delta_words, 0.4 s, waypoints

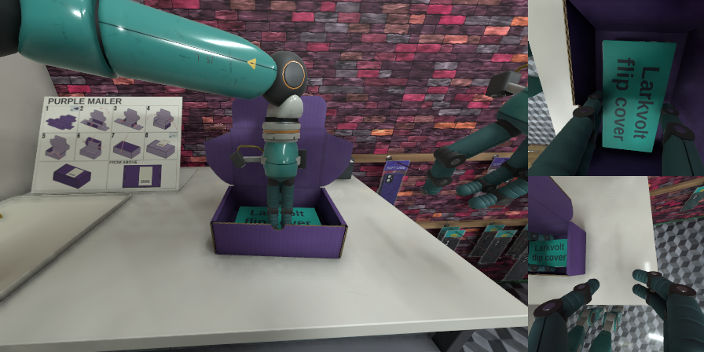R 262 110 215, -19 92 34, 98 20 1, 46, tips 0 -32 145, 12 31 146, -12 31 147. L 28 204 272, 0 100 -10, 4 10 99, 82, tips 0 73 147, 12 -26 158, -12 -26 158. Base. Camera 250, 0 39 92, 100 0 0

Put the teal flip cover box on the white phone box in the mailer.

R right 0 open 1t500500500i500500500m500500499 L down 1 near 1 tipaway 0 open 2t500503498i500501500m500500501 B500500500
